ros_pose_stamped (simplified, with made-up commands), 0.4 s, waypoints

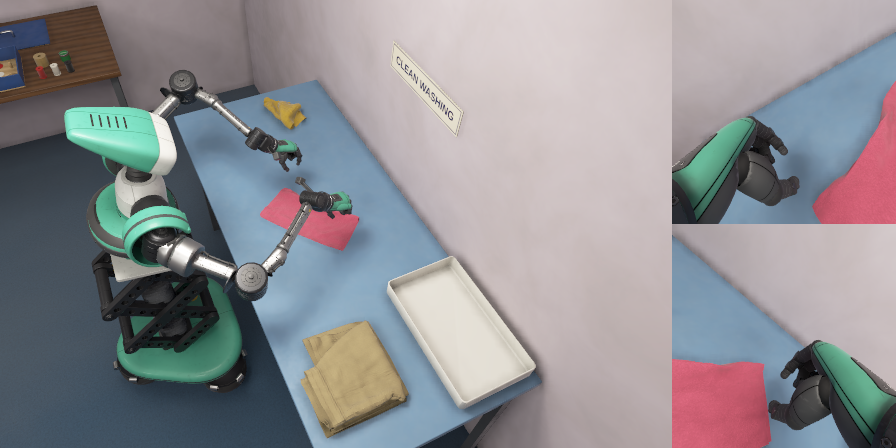R 656 -186 939, 12 10 -99, 97 19 14, 21, tips 15 22 124, 15 72 125, 7 44 74, -10 40 66, -21 39 59. L 594 98 939, 13 -4 -99, -97 -21 -12, 20, tips 15 -22 124, 15 -71 126, 6 -44 74, -10 -40 66, -22 -39 59. Base. Camera 124 -1248 2320, 28 57 -77, 91 -42 2
right_pose: {position: {x: 0.6558, y: -0.1860, z: 0.9390}, orientation: {x: 0.633, y: 0.770, z: 0.077, w: 0.016}}
right_gripper: {position: 0.0206}
right_thumb: {thumb_x: 0.0148, thumb_y: 0.0221, thumb_z: 0.1244}
right_index: {index_x: 0.0151, index_y: 0.0717, index_z: 0.1253}
right_middle: {middle_x: 0.0065, middle_y: 0.0437, middle_z: 0.0743}
right_ring: {ring_x: -0.0098, ring_y: 0.0400, ring_z: 0.0657}
right_little: {little_x: -0.0211, little_y: 0.0392, little_z: 0.0594}
left_pose: {position: {x: 0.5936, y: 0.0983, z: 0.9391}, orientation: {x: -0.775, y: 0.628, z: -0.064, w: 0.026}}
left_gripper: {position: 0.0200}
left_thumb: {thumb_x: 0.0147, thumb_y: -0.0223, thumb_z: 0.1244}
left_index: {index_x: 0.0153, index_y: -0.0709, index_z: 0.1256}
left_middle: {middle_x: 0.0064, middle_y: -0.0437, middle_z: 0.0740}
left_ring: {ring_x: -0.0101, ring_y: -0.0402, ring_z: 0.0656}
left_little: {little_x: -0.0215, little_y: -0.0392, little_z: 0.0594}
base: {forward: 0.0000, left: 0.0000, turn_left: 0.000}

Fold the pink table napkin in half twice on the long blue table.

right_pose: {position: {x: 0.5702, y: -0.1980, z: 0.9543}, orientation: {x: 0.773, y: 0.629, z: 0.083, w: -0.021}}
right_gripper: {position: 0.0207}
right_thumb: {thumb_x: 0.0149, thumb_y: 0.0220, thumb_z: 0.1244}
right_index: {index_x: 0.0150, index_y: 0.0716, index_z: 0.1252}
right_middle: {middle_x: 0.0065, middle_y: 0.0438, middle_z: 0.0745}
right_ring: {ring_x: -0.0098, ring_y: 0.0401, ring_z: 0.0653}
right_little: {little_x: -0.0217, little_y: 0.0393, little_z: 0.0589}
left_pose: {position: {x: 0.6097, y: 0.0580, z: 0.9531}, orientation: {x: -0.634, y: 0.769, z: -0.067, w: -0.044}}
left_gripper: {position: 0.0202}
left_thumb: {thumb_x: 0.0148, thumb_y: -0.0221, thumb_z: 0.1245}
left_index: {index_x: 0.0152, index_y: -0.0709, index_z: 0.1256}
left_middle: {middle_x: 0.0064, middle_y: -0.0437, middle_z: 0.0741}
left_ring: {ring_x: -0.0101, ring_y: -0.0400, ring_z: 0.0662}
left_little: {little_x: -0.0208, little_y: -0.0393, little_z: 0.0590}
